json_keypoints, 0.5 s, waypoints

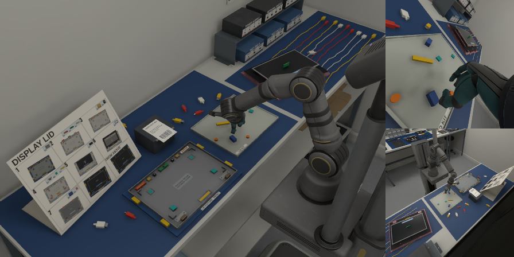R 447 -52 48, 0 0 -100, 13 -99 0, 13, tips 14 21 90, 14 57 92, 6 36 62. Base. Camera -199 975 1169, 48 -56 -68, -76 -65 0
{"arm": {"points": [447.3, -52.1, 167.6, 444.8, -35.4, 47.6, 449.3, -68.4, 47.5], "thumb": [13.8, 20.9, 90.5], "index": [14.2, 57.4, 91.7], "middle": [5.6, 36.3, 62.2]}, "base": [0.0, 0.0, 0.000]}

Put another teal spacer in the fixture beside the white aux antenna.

{"arm": {"points": [486.4, -220.5, 155.6, 481.9, -204.5, 35.6, 490.6, -237.0, 35.7], "thumb": [13.9, 20.7, 90.5], "index": [14.1, 57.5, 91.7], "middle": [5.6, 36.3, 62.3]}, "base": [0.0, 0.1, 0.000]}
